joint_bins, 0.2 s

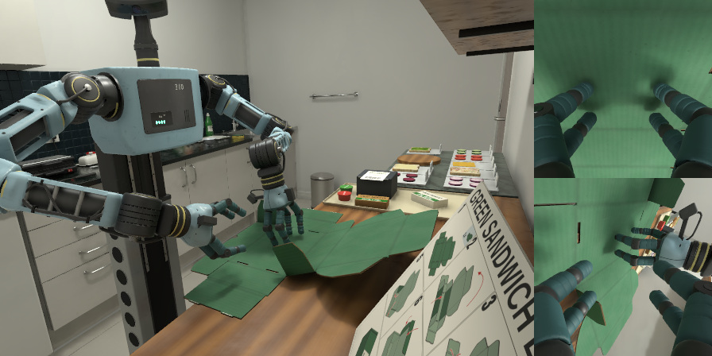R joints 23 69 -50 108 131 -38 -107, 435 -152 957, 24 86 -45, -27 50 82, 60, tips 19 -38 132, 19 38 131, -19 38 131, -19 -38 131. L joints 54 19 -78 93 43 -86 -19, 472 19 882, 25 0 -97, 0 100 0, 60, tips 18 38 131, 19 -38 131, -19 -38 131, -19 38 131. Torso joints 770. Base. Camera 860 -671 1247, -52 81 -25, 85 53 -6

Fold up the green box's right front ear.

119 136 131 128 139 119 120 138 128 128 128 128 128 128 128 128 128 128 128 128 128 128 128 128 128 128 128 147 128 128 128 128 128 128 128 128 128 128 128 128 128 128 128 128
